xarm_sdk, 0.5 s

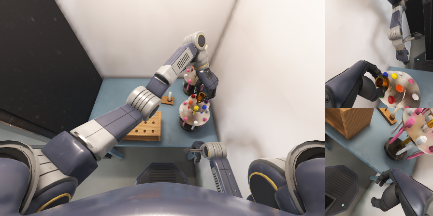R 213 -191 63, -42 1 -91, 91 0 -42, 41, tips 15 19 124, 24 75 126, 7 74 125, -10 40 66, -22 39 60. L 453 -195 319, 0 -1 -100, 72 70 -1, 24, tips 15 -27 124, 24 -66 126, 6 -66 125, -10 -42 56, -22 -42 51. Base. Head 0 59. Camera 100 -2 785, 52 0 -86, 0 -100 0
right.set_servo_cartesian([212.6, -191.1, 63.1, -155.1, -0.3, 89.7])
right.set_gripper_position(359)
right.move_thumb(15.1, 18.9, 124.4)
right.move_index(24.3, 74.6, 125.7)
right.move_middle(6.6, 74.2, 125.4)
right.move_ring(-9.9, 40.1, 65.9)
right.move_little(-21.5, 38.8, 59.7)
left.set_servo_cartesian([453.1, -194.7, 318.8, -179.5, 0.5, 134.3])
left.set_gripper_position(212)
left.move_thumb(15.5, -26.7, 124.1)
left.move_index(24.2, -65.7, 125.6)
left.move_middle(6.2, -65.6, 125.4)
left.move_ring(-9.7, -42.5, 56.0)
left.move_little(-22.1, -42.1, 51.3)
base.move(0.0, 0.0, 0.0)
head.move(0.0, 58.9)

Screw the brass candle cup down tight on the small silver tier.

right.set_servo_cartesian([212.6, -190.8, 63.2, -155.1, -0.3, 89.7])
right.set_gripper_position(360)
right.move_thumb(15.2, 18.4, 124.4)
right.move_middle(6.6, 74.0, 125.3)
right.move_ring(-9.9, 40.1, 65.4)
right.move_little(-20.9, 38.9, 59.1)
left.set_servo_cartesian([452.3, -192.7, 319.4, -179.8, 0.1, 165.0])
left.set_gripper_position(288)
left.move_thumb(15.8, -22.0, 124.1)
left.move_index(23.8, -70.7, 125.7)
left.move_middle(6.3, -70.5, 125.8)
left.move_ring(-9.8, -42.3, 56.2)
left.move_little(-21.8, -42.1, 51.3)
base.move(0.1, 0.0, 0.0)
